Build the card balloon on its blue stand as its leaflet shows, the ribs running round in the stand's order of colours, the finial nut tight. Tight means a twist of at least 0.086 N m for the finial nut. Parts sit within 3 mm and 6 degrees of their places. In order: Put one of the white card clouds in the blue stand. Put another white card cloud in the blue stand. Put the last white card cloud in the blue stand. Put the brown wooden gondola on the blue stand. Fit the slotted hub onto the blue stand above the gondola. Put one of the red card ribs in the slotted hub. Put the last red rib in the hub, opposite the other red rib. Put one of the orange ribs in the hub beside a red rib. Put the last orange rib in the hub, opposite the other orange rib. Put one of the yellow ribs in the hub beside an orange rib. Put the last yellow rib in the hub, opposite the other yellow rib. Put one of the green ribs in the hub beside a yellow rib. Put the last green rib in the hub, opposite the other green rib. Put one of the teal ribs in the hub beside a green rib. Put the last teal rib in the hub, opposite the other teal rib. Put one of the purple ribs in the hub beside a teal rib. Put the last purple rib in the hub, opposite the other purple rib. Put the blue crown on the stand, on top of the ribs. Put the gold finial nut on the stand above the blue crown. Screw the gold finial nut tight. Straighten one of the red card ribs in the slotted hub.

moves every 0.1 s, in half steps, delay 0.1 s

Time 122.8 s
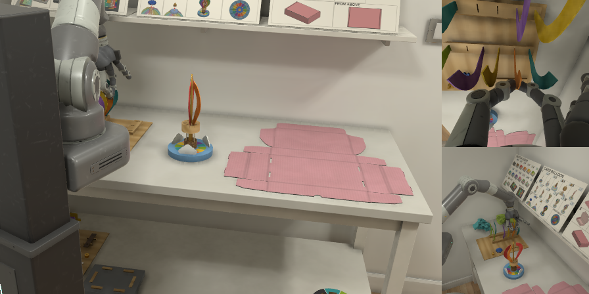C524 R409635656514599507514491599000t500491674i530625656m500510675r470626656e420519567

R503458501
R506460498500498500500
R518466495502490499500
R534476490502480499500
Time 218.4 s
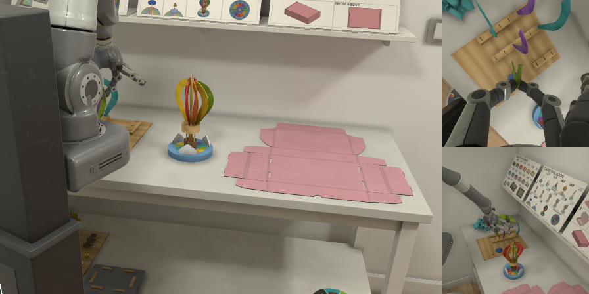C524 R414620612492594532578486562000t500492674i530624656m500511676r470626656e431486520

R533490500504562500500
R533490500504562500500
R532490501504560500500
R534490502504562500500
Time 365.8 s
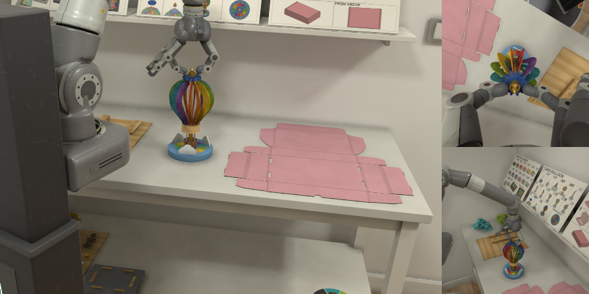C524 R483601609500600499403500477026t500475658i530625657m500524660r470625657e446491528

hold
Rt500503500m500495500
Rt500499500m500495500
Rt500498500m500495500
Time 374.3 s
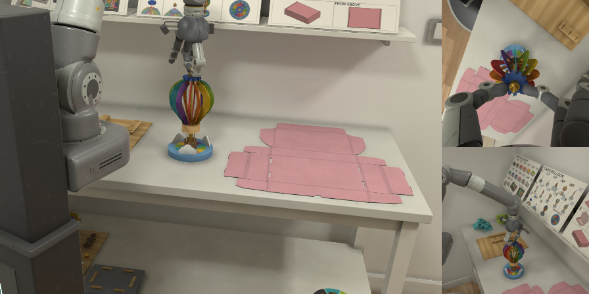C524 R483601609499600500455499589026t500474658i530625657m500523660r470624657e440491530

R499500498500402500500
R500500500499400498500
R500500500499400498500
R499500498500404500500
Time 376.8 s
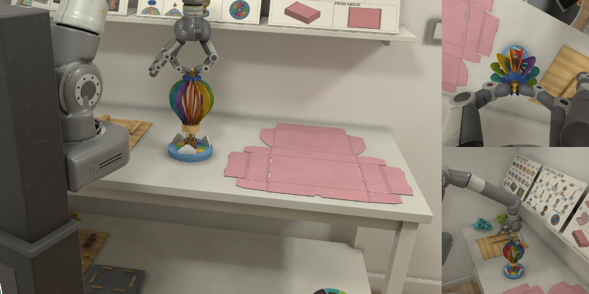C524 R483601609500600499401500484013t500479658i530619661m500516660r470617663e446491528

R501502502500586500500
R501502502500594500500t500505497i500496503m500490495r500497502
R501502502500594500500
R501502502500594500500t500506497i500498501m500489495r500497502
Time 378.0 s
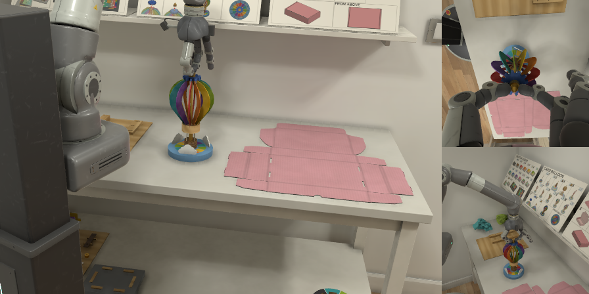C524 R484601609499600500533500594013t500479658i530607670m500515660r470607670e438491532

R500502500500590500500
R500502500500574500500t500512493i500497502m500482489r500497502
R500502500500556500500
R500502500500530500500t500513493i500497502m500480489r500497501
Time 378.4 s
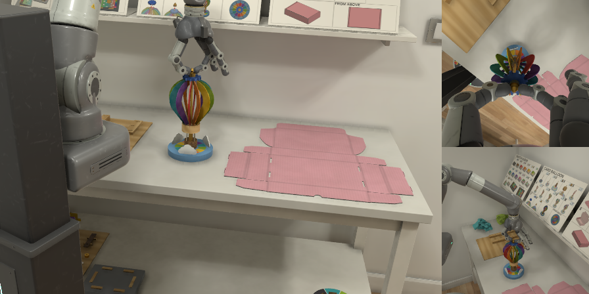C524 R484601609499600500584500554013t500479658i530604672m500515660r470604672e435492533

hold
Rt500514492m500479487r500497501
R500502500500500500500
Ri500498501m500478486r500497502
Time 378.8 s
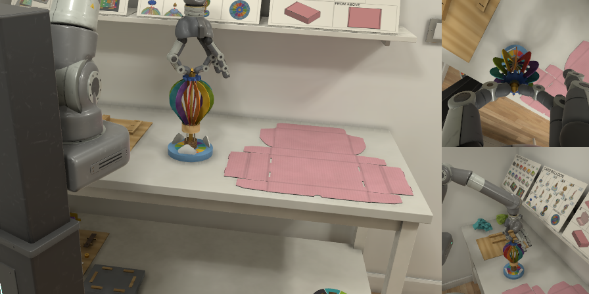C524 R484601609499600501591500542013t500479658i530602673m500515660r470601673e435492534

R500502500500502500500
R498502501499516498500t500516491i500497501m500477485r500497502
R498502501499532498500
R498504501500538500500i500497501r500497501
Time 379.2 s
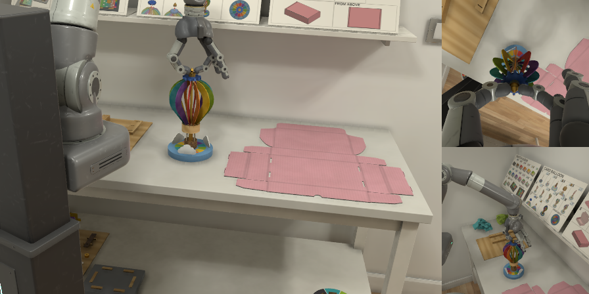C524 R484601609500600500593500536013t500479658i530600674m500515660r470598675e434492534

R500504500500536500500i500496501m500476485
R498504501500522500500
hold
R500504500500502500500
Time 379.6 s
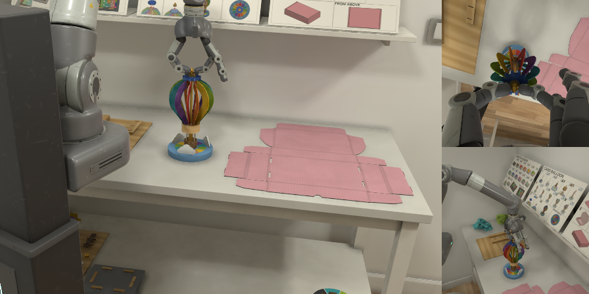C524 R484601609500600500599500513013t500480658i530595676m500516660r470595676e433492534

hold
R500504500500504500500
R498504501500520500500
R498504501500538500500
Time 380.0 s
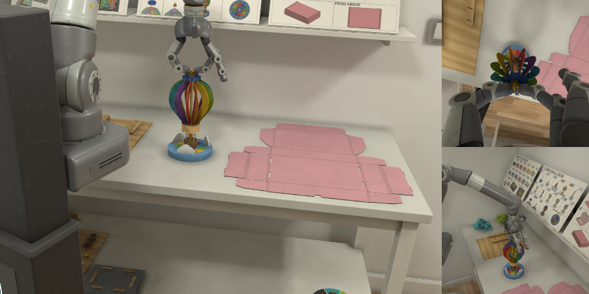C524 R484601609500600501599500511013t500480658i530594676m500515660r470595676e433492534

R498504501500546500500e485504510
R498504501500544500500
R498504501500528500500
hold
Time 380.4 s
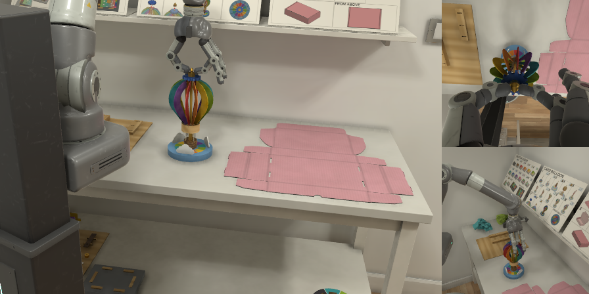C524 R484601609500600501598500480013t500480658i530594676m500516660r470595676e431492535

hold
Rt500512493m500481489
Rt500504498m500493497
Rt500499500m500501500
Rt500498500m500502500
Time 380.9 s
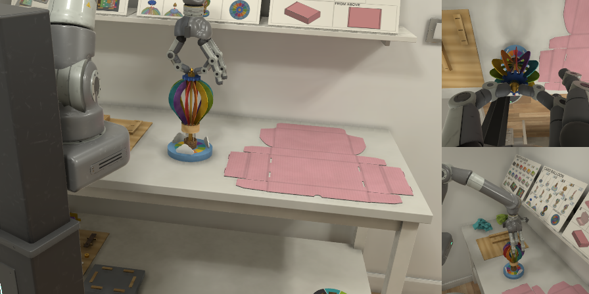C524 R484601609500600501597500477013t500479658i530594676m500516660r470595676e430492535

Rt500496500m500504500
Rt500495500m500505500
Rt500487501i500513493m500513500r500514493
Rt500490501i500517491m500512500r500520489
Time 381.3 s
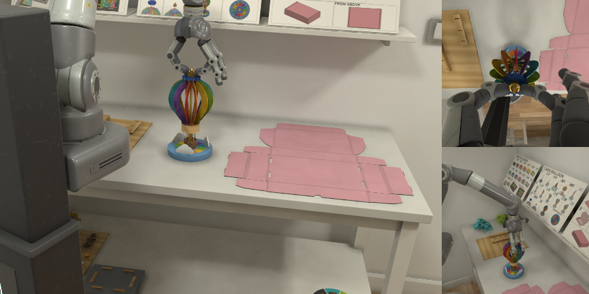C524 R484601609500600501597500476019t500476658i530594676m500519660r470595676e430492536

Ri500522488r500522486
Rt500498500i500514491r500516489
Rt500499499i500512491r500511491
Rt500500499r500506495
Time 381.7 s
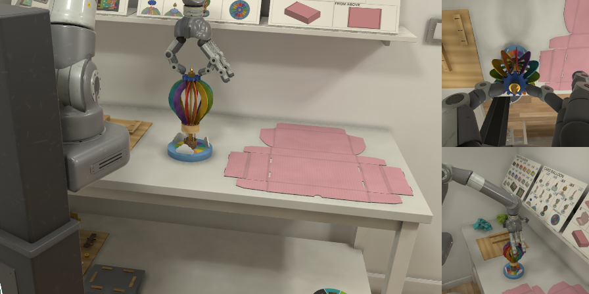C524 R484601609500600501597500476040t500467659i530618663m500530660r470618663e430492536

Ri500504497r500502498
Ri500505496r500505496
Ri500505496
R500496500t500496500i500504496m500504500r500503497
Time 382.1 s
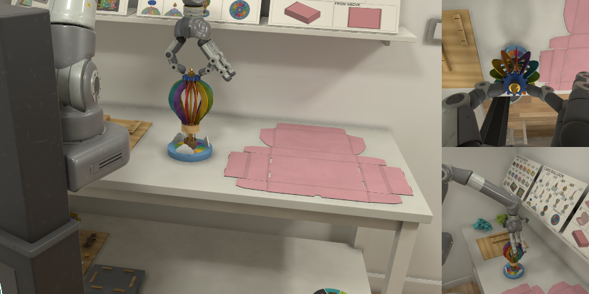C524 R484601609500600501597500476040t500467658i530620661m500531660r470622660e430492536

R500478500i500503497
R500456500
R502440499
R501436497500498500500
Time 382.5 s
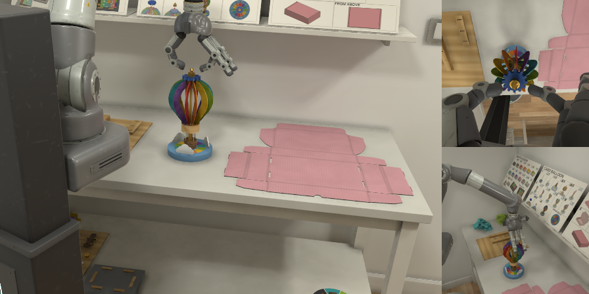C524 R484597609500600501597500476047t500464658i530624657m500534660r470624657e430491534

R495450492500488500500
R491464482498476501500
R486470474497460499500
R483470466500448500500
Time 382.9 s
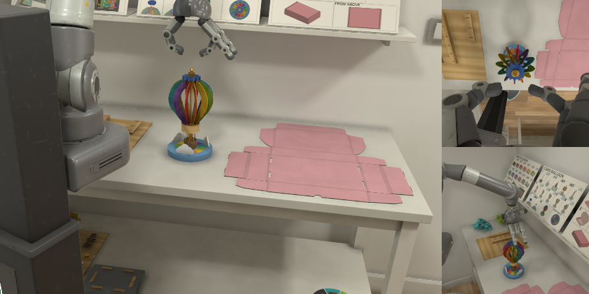C524 R483585607500600501599500486048t500463658i530625657m500535660r470624657e430488528

R479470459500442500500
R479472456498442501500
R482476464498450501500
R485480472498458501500
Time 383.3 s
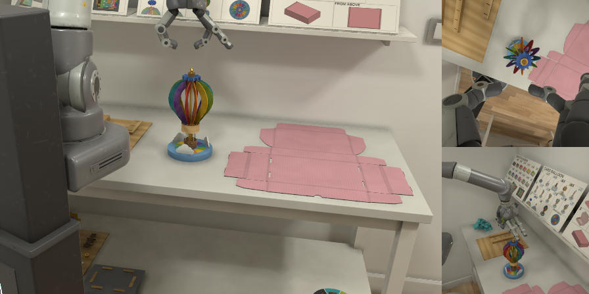C524 R479579598500600501596499528048t500463658i530625657m500535660r470624657e429484516

R490486480498470501500
R494490487498482501500
R497496495
R499500498500498500500
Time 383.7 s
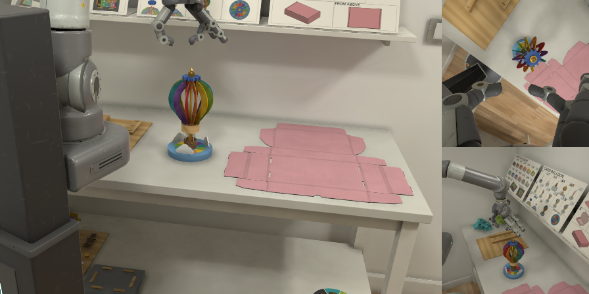C524 R476575594500600501586500551048t500463658i530625657m500535660r470624657e429483509

hold
hold
Rt500500501
Rt500494507m500507506
Rt500478517m500524516
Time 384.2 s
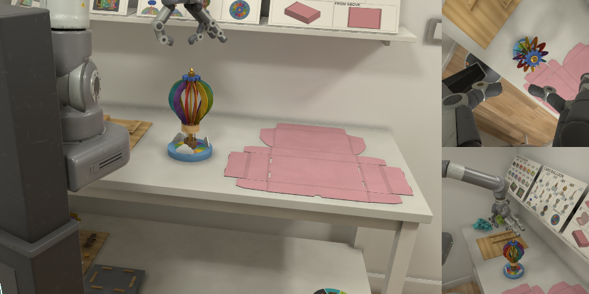C524 R476575593500600501586500551048t500463658i530625657m500535660r470624657e429483509

Rt500460519m500543518
Rt500453512m500546511
Rt500464503m500531502
hold
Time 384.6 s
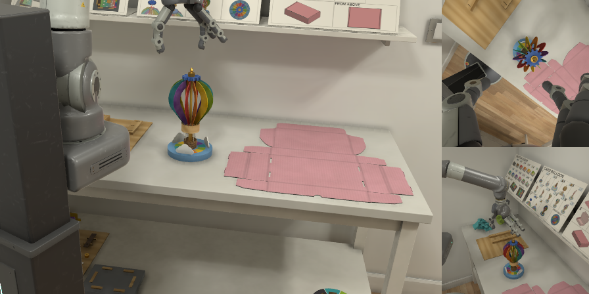C524 R476575594500600501586500551126t500427678i530625657m500576680r470624657e429483509

Rt500493498m500504499
hold
R500502500t500503499m500496500
R501514497502508499500t500511499m500488500
R502530492503516501500
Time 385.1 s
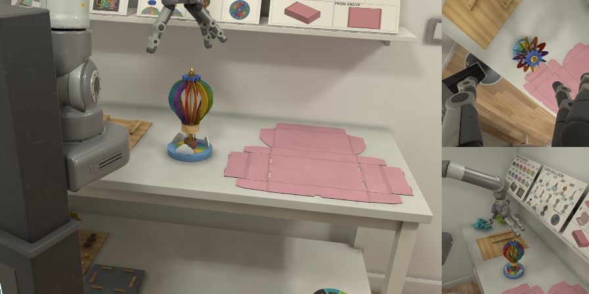C524 R476575594500600501586500551152t500409677i530625657m500589678r470624657e429483509

R502550485507526500500t500510499m500490499
R503568479510538501500t500508500m500489500
R503586475514548500500t500508500m500489500
R505598473515554498500t500507500m500488500
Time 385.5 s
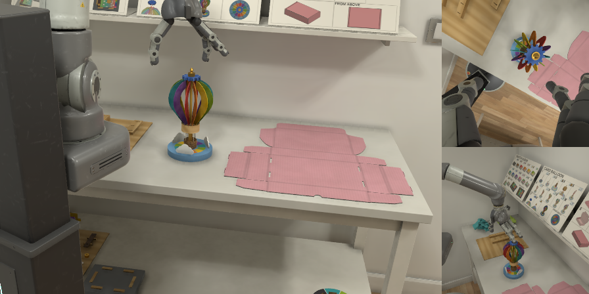C524 R476586591500600505594498533129t500422676i530625657m500574678r470624657e429483507

R505598473514552496500t500507500m500489500
R504588476514546496500t500507500m500488500
R504572483511538495500t500507500m500488500
R503556493508530495500t500508500m500488500
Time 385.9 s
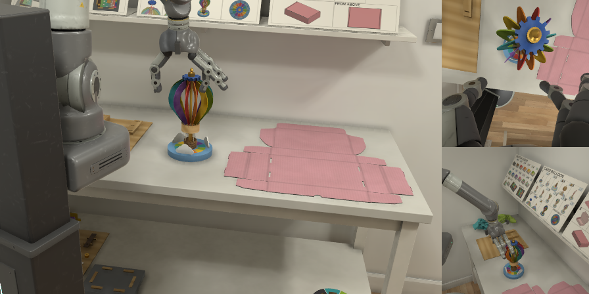C524 R478607586506599514600495495107t500430676i530625657m500560678r470624657e430483507

R505542511505520497500t500509500m500488500
R508528524503510498500t500509500m500488500
R508516528t500510500m500488500
R504510526t500510500m500488500
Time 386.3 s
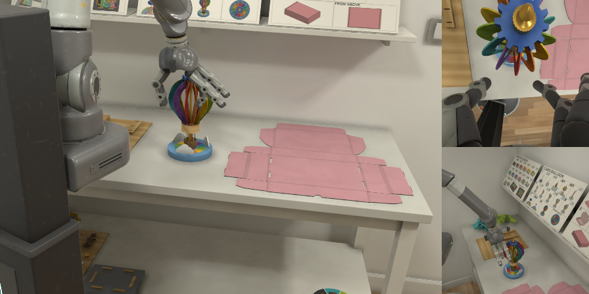C524 R479617587510598517597494478084t500439676i530625657m500546678r470624657e430484514

R503506519t500510500m500488500
R503504512t500510500m500488500
Rt500511500m500488500
Rt500512500m500488500
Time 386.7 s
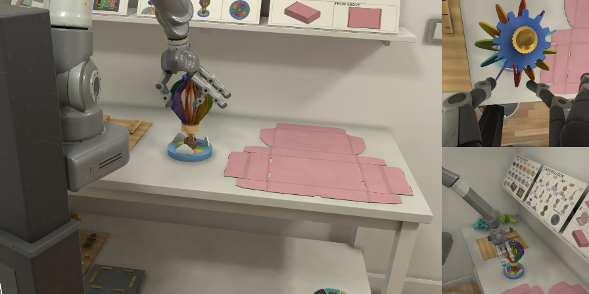C524 R480619592511598517597493478059t500449676i530625657m500531678r470624657e430485519

Rt500512500m500487500
Rt500513500m500488500
Rt500513500m500494500
Rt500506499m500498499
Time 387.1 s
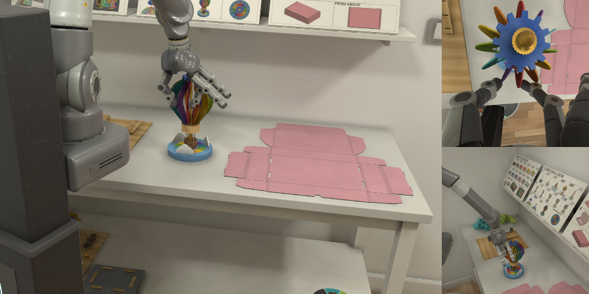C524 R480619592511598517597493478031t500462677i530625657m500517679r470624657e430485519

Rt500505498i500497502m500491496r500498502
Rt500511496i500493506m500477489r500493506
Rt500520492i500493506m500466481r500493506
Rt500522492i500492506m500471484r500492506
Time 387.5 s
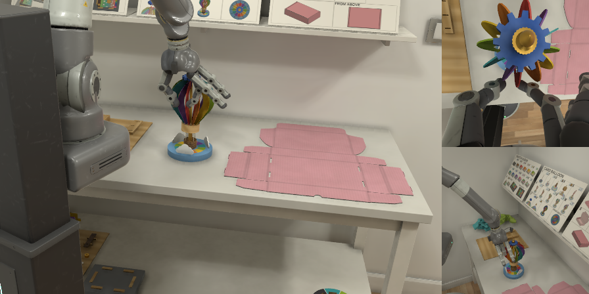C524 R480619592511598518597493478014t500470675i530622659m500507675r470623659e430485519

Rt500518493i500492506m500481490r500492506
Rt500517494i500492506m500482491r500492506
Rt500518494i500492505m500481490r500492505
Ri500492505m500480489r500492505
